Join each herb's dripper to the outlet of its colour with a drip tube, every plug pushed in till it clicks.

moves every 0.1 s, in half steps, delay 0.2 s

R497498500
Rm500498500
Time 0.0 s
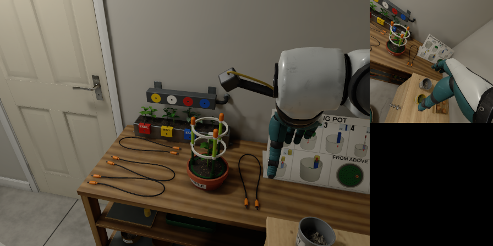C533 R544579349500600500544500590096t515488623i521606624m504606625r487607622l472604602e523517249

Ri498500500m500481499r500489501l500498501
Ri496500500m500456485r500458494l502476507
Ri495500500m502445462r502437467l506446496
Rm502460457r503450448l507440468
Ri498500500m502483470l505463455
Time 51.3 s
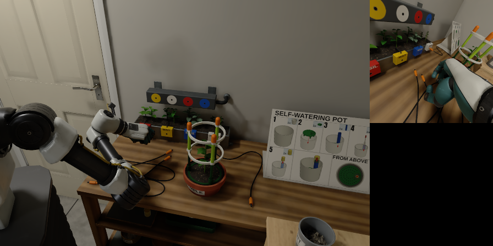C533 R456671482516593532598481507012t518528607i517566607m507544574r490540566l479539560e457651394

R547570506504542517500
R534564503500532516500
R526554501500524513500
R517540502499518510500
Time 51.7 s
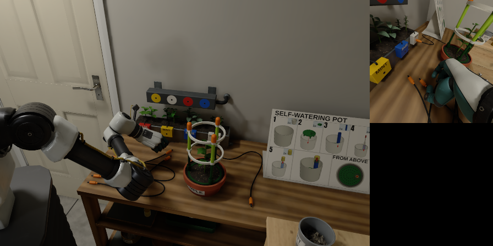C533 R469684485517593534595493471012t518528607i517566607m507544574r490540566l479539560e457649399

R508522499
hold
R497498497500500500500
hold
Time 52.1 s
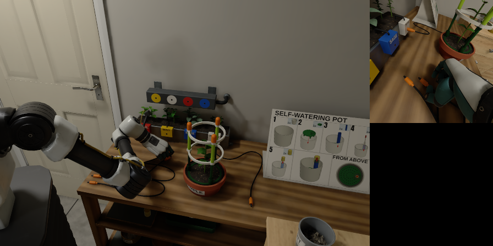C533 R474694486514594531591500458012t518528607i517566607m507544574r490540566l479539560e455650402

R498498499
R500510500
R500522500
R498530499500502500500
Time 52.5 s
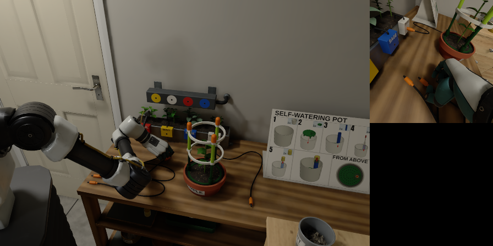C533 R474694485514594531591500458012t518528607i517566607m507544574r490540566l479539560e455650402

R498532499
R498528499
R497522500
R497514500
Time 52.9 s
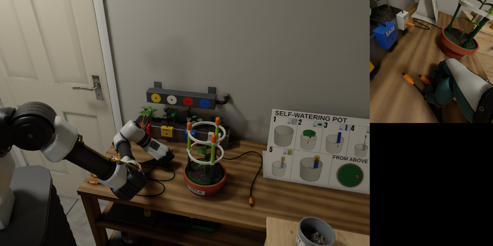C533 R474700485515594531590500457012t518528607i517566607m507544574r490540566l479539560e452653401

R498510499
R498504499
hold
Rt500505500i501496501
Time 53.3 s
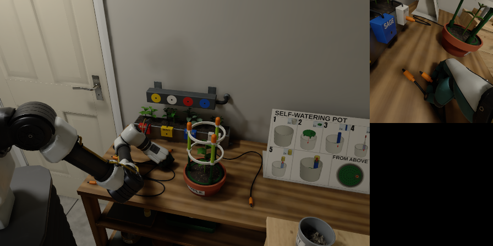C533 R474704485515594531590500457012t518528607i517566607m507544574r490540566l479539560e449655401

hold
Ri501495500
Ri500494499
hold
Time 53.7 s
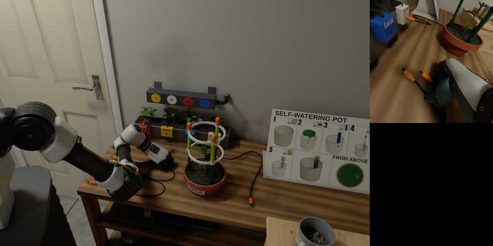C533 R474705486514594531590500457008t518530607i518563608m507544574r490540566l479539560e449654401

Rt499503499i500495500
Rt500504499i501496500
Ri501495500
Rt500504500i501495500
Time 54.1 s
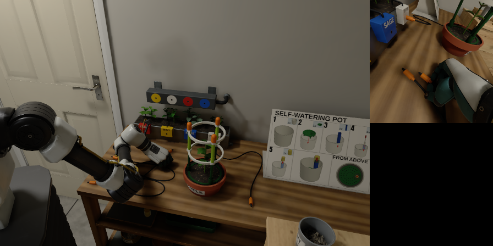C533 R474705486514594531590500457003t518532607i518557608m507544574r490540566l479539560e449654401

Rt500499500i499500500
Rt500503498i500497498r500500499l500500499
Rt500506497i501495497m500500497r500500497l500500497
Rl501500497
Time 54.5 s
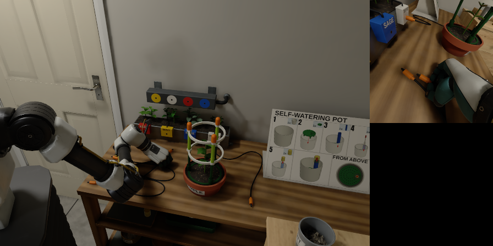C533 R474705485514594531590500457000t518534607i519554609m507544574r490540566l479539560e449655401

Rt500505498m500500497r500500497
Rm500500497r500500497l501501498
Rm500500497r500500497l500500498
Rm500500497r500500497l500500498
